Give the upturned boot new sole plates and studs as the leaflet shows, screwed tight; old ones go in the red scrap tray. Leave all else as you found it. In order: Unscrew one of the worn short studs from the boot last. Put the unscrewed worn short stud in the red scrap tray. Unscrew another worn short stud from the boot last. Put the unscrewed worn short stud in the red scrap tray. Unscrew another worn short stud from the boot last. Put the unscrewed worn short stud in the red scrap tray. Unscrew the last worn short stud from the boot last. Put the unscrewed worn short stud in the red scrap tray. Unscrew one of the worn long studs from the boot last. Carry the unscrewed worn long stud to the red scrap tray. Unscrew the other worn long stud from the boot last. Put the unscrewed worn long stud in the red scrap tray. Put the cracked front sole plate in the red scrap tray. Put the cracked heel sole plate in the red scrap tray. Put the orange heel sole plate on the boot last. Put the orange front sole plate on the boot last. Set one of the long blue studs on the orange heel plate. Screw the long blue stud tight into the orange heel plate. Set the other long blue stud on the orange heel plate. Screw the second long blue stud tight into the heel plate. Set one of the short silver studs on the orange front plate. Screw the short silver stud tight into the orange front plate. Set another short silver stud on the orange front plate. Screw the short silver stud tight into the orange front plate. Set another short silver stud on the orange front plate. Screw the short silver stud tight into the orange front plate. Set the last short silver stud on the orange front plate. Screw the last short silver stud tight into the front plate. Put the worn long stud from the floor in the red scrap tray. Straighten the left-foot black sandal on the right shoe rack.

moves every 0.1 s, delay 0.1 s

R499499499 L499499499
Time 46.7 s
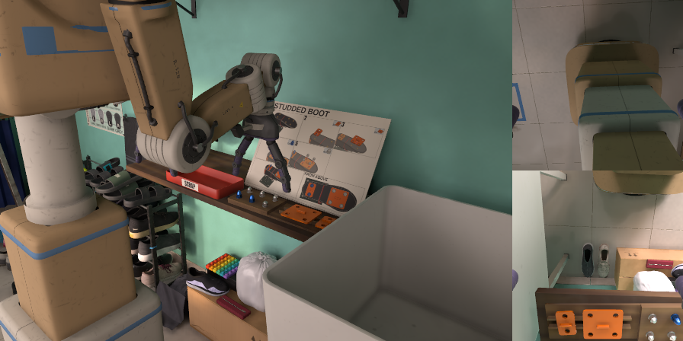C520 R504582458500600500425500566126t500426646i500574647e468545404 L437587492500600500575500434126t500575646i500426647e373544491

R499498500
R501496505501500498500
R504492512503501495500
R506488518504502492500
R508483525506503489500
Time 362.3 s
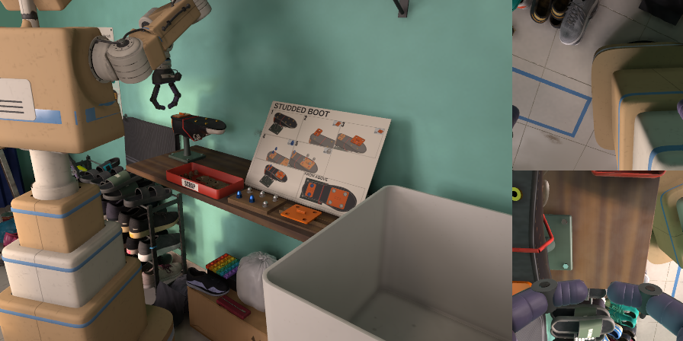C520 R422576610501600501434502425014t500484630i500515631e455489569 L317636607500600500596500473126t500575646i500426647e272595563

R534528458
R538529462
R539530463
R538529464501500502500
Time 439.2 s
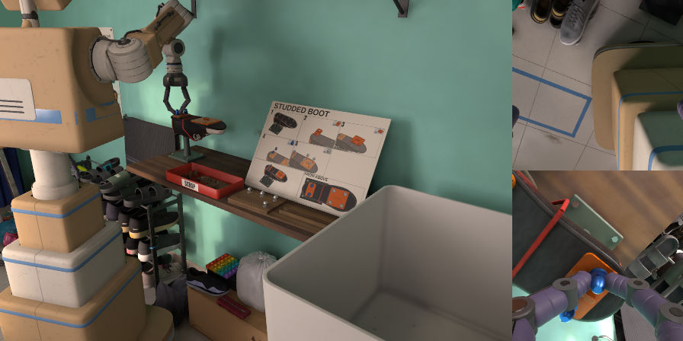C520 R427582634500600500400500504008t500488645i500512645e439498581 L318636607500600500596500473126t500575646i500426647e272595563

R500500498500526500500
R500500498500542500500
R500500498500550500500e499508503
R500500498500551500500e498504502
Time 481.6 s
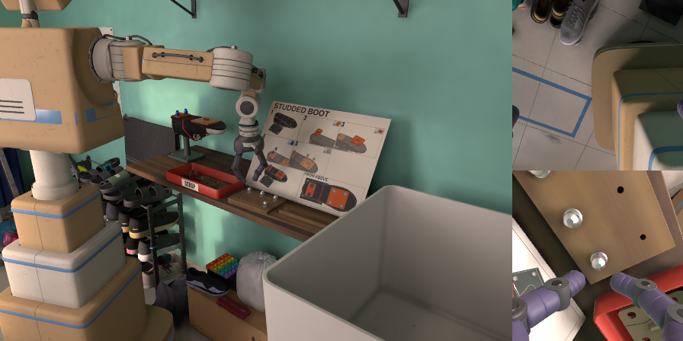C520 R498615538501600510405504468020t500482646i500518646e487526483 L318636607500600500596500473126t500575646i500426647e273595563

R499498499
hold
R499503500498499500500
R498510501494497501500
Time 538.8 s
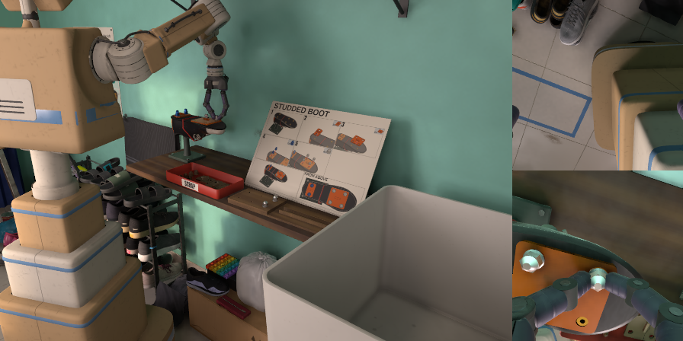C520 R467583615500600500584500447008t500488645i500512646e469496563 L318636607500600500596500473126t500575646i500426647e272595563

R500498499500559500500
R499498499500559500500e499505504
R499498499500559500500
R500498499500560500500e498500502
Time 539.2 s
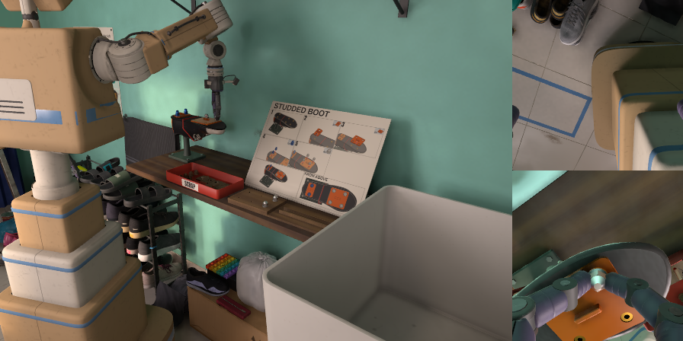C520 R467583615500600500514500401008t500488646i500512646e471499563 L318636607500600500596500473126t500575646i500426647e272595563

R500498499500559500500
R499498498500559500500e498499502
R500498498500559500500
R499498498500560500500e498500502
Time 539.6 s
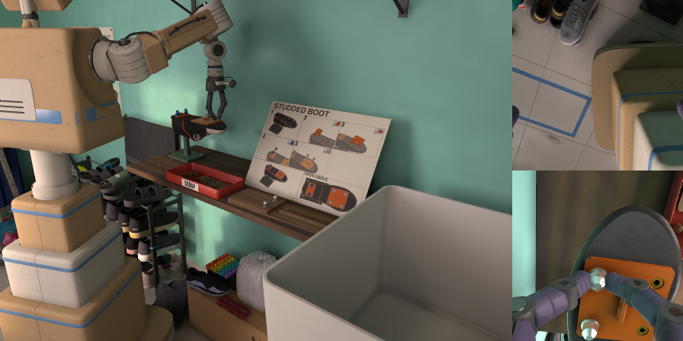C520 R467583615500600500433500426008t500488646i500512646e471499563 L318636607500600500596500473126t500575646i500426647e272595563

R499498498500559500500e497498502
R499498498500559500500
R499498498500560500500e497500504
R499498498500559500500
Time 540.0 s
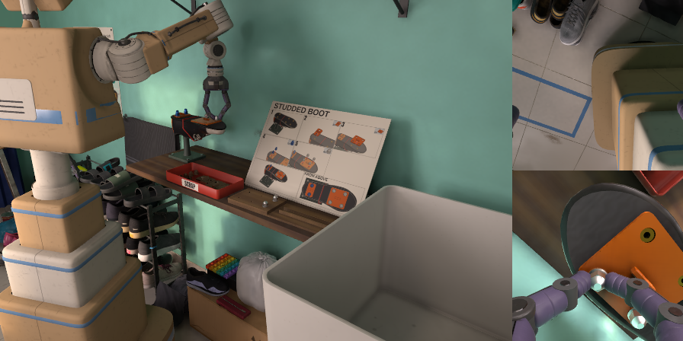C520 R467583615500600500400500504008t500488646i500512646e471499562 L318636607500600500596500473126t500575646i500426647e272595563

R499498498500559500500e497499503
R499498498500559500500
R499498499500559500500e497499502
R499498499500559500500e497498502
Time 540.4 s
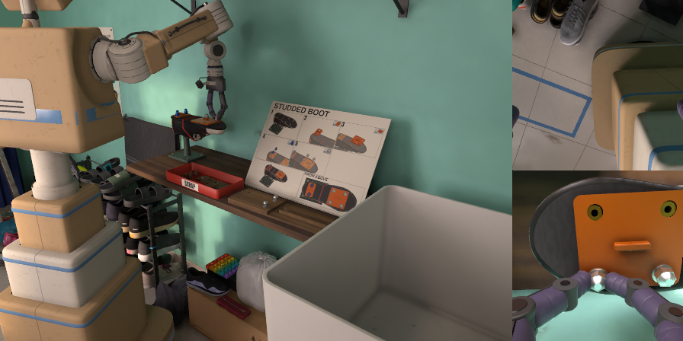C520 R467583615500600500438500579008t500488646i500512646e471500563 L318636607500600500596500473126t500575646i500426647e272595563

R499498499500560500500e498500502
R499498499500558500500e498500502
R499498499500558500500
R499498499500559500500e500505502
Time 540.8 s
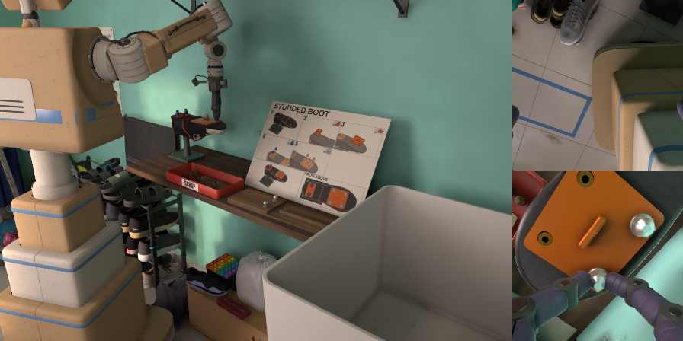C520 R467583615500600500511500599008t500488646i500512646e471499563 L318636607500600500596500473126t500575646i500426647e272595563

R499498499501555500500
R499498499500535500500
R499498499500513500500
hold
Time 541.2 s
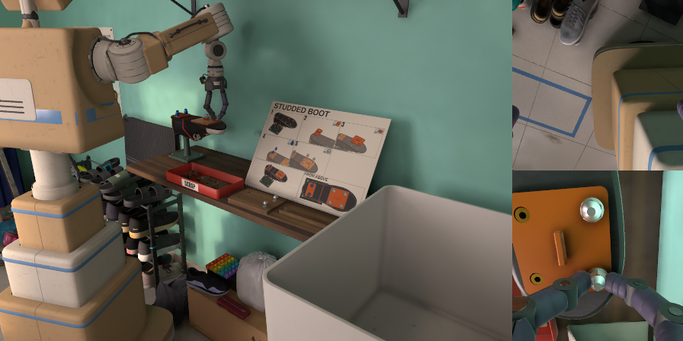C520 R467583615500600500575500566008t500488646i500512646e472501563 L318636607500600500596500473126t500575646i500426647e272595563

hold
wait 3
R499497500
hold
hold
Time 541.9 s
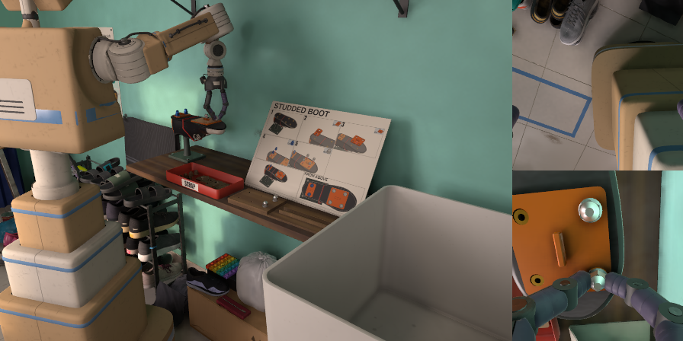C520 R467583615500600500575500566008t500487646i500512646e471501563 L318636607500600500596500473126t500575646i500426647e272595563

Rt500514493i500480490
R499497499500499500500t500505498i500493497
R499497499500496500500t500499500i500501500
R498497499500490500500t500497500i500503500
R498497499501471500500t500496500i500504500
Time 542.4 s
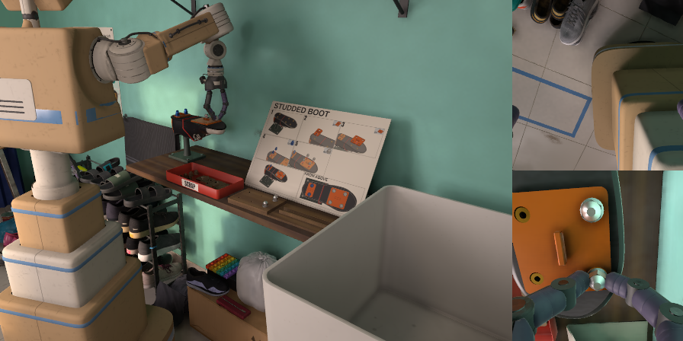C520 R467583615500600500574500568010t500486646i500513646e471501563 L318636607500600500596500473126t500575646i500426647e272595563

R499498499500452500500e496493500
R500498498500443500500
R499498499500442500500i500502500
R499498499500441500500e494491501
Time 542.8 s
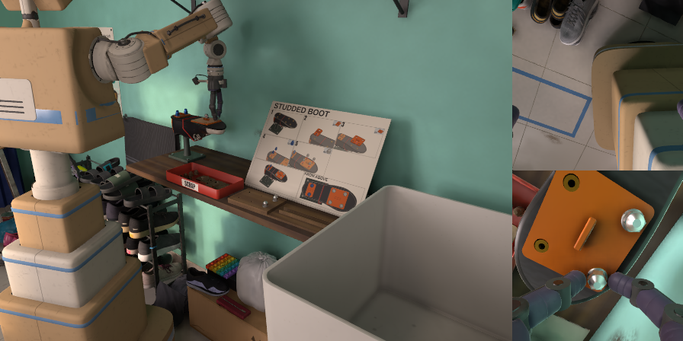C520 R467582615500600500513500599018t500482646i500517646e470499563 L318636607500600500596500473126t500575646i500426647e272595563

R499499499500441500500
R499499499500442500500t500499500
R499499498500442500500e499501501
R499498499501442500500
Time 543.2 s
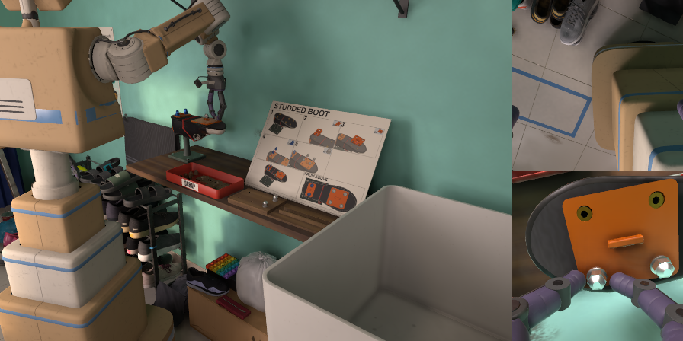C520 R467582615500600500433500574020t500482646i500518646e469495563 L318636607500600500596500473126t500575646i500426647e272595563

R500499499500441500500e500503501
R499498499500440500500
R499499499500441500500e499501501
R499498499501442500500e500502502
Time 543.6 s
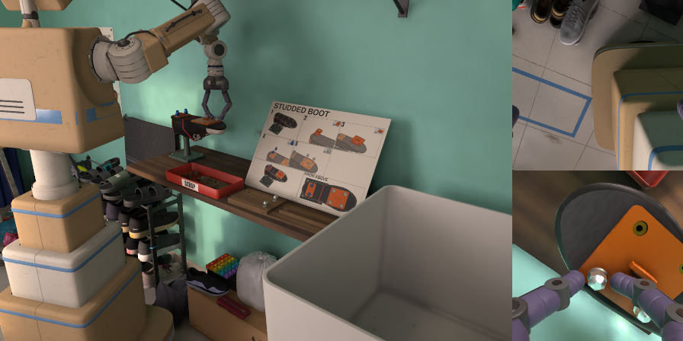C520 R467582615499600500400499508020t500481646i500518646e469495563 L318636607500600500596500473126t500575646i500426647e272595563

R499499498500441499500
R499498499500442499500e498501502
R499498499500441500500
R500499499500442500500e499502502
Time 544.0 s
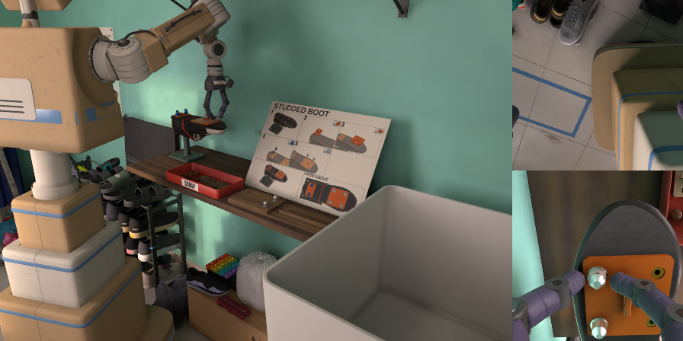C520 R467582615500600500436500423020t500481646i500518646e469495563 L318636607500600500596500473126t500575646i500426647e272595563

R499498499501440500500e500503502
R499499499500441500500
R499499499500443500500e498501502
R499498499500441500500
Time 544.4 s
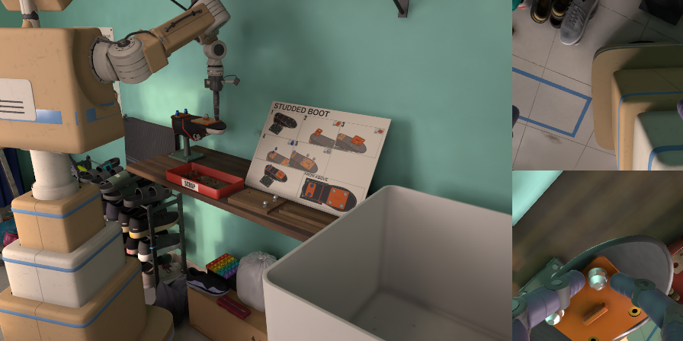C520 R467582615500600500507500400020t500481646i500518646e469495563 L318636607500600500596500473126t500575646i500426647e272595563

R499499499500442500500e500502501
R499499499501441500500e501503502
R500499499500446500500
R500498499500466500500
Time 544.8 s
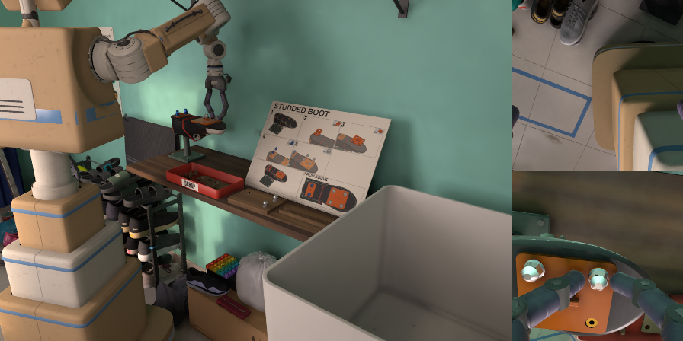C520 R467583615500600500586500449020t500481646i500518646e469496563 L318636607500600500596500473126t500575646i500426647e272595563

R499498499500488500500
hold
hold
Rt500505500i500496500
hold
